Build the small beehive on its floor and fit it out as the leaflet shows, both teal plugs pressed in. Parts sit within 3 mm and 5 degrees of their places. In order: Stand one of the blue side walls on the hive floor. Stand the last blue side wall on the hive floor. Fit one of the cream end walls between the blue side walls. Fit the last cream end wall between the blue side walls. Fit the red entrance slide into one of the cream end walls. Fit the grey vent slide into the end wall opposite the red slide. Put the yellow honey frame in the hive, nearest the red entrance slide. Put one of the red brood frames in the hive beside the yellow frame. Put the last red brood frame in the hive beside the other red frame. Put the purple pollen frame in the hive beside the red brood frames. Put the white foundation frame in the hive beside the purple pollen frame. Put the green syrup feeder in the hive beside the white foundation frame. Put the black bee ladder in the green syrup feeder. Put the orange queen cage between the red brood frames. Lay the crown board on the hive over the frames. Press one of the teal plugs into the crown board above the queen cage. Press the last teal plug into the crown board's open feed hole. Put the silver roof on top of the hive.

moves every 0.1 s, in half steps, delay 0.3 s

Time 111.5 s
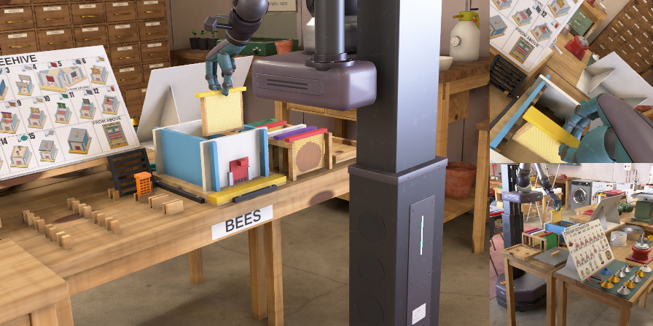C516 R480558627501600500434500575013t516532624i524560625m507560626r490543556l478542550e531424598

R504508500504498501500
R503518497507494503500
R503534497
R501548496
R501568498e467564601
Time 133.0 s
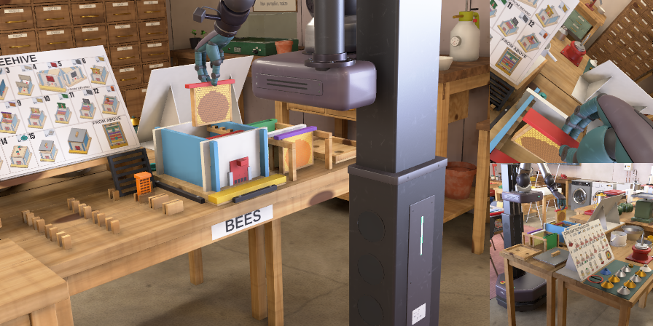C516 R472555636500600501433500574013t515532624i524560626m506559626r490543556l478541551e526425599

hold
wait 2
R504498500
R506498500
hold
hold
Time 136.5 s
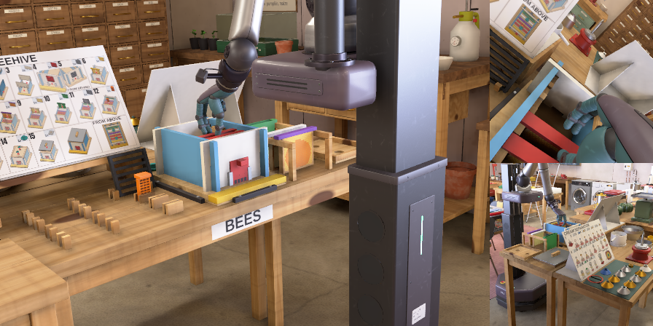C516 R472585636500600506433496574032t515523624i524570625m507570625r490540559l478540554e513450628

R608472536r500501504l501499504
R623502542496500500500r500500502e619498529
R630524542496502500500r500499501l500500501e625520542
R631532543494502500500r500499501e631530543
R631534543e633534532
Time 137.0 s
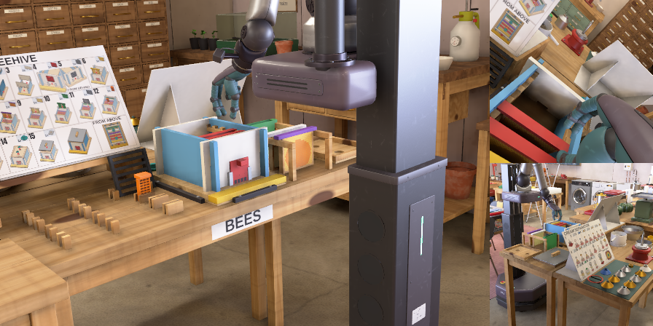C516 R487575642500600505433496574030t515524624i524570626m507569625r490541565l479539559e531440625

R631536543r500500501e637534523
R628536541496500499500e635538510
R620534538e630536499
R596534529e603536498
R567534521498502499500e571536503
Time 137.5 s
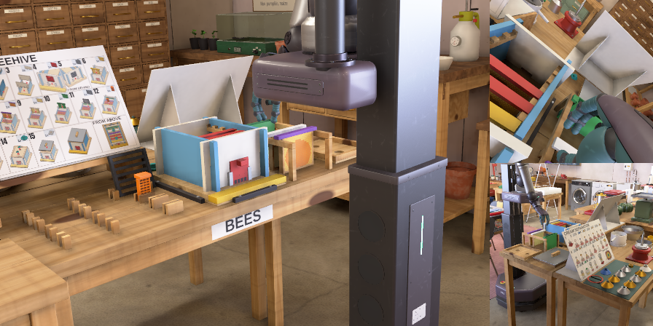C516 R514583651500600502434499575030t515524624i524570626m507569625r490540566l479539560e558447631

R537524510e538526506
R516512504e516512504
R504504500500500500500e504504501
hold
hold
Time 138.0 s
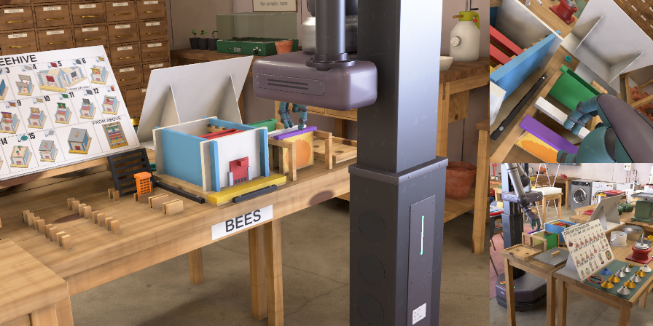C516 R527589655500600500434500575030t515524624i524570626m507569625r490540566l479539560e573453632

hold
R499506497t500504500i500494500m500495500
R499514497500498500500
R499520497t500504500i500494500m500495500
R501518498t500504500i500494500m500495500
R501512498t500504500i500494500m500495500
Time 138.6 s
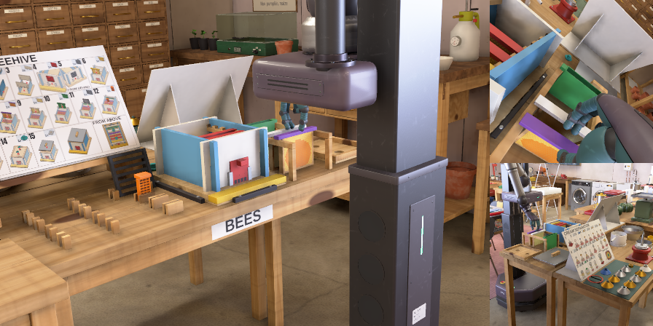C516 R527590655500600500434500575023t515527624i524565626m507565625r490540566l479539560e573454632

Rt500504500i500493500m500495500
Rt500499500i500499499m500495500
Rt500504499i499496499m499498499
Rt501512497i499494498m499497498r500500498l500501498
Rt502519494i499492497m499495497r500500497l501500497
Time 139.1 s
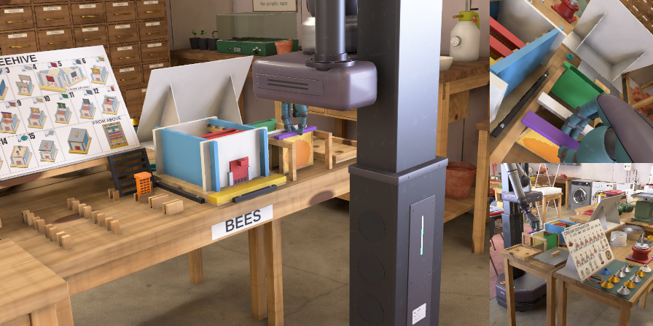C516 R527592655500600500433500575015t515529625i524559626m507559626r490540566l479539560e573456634

Rt502519494i499492497m500494497r500500497l501501497
Rt502519494i498490497m500493497r500500497l501501497
R501486498r500500497
R501458498r500500497l500500498
R501420498i498490496m499492497r500500497l500500498
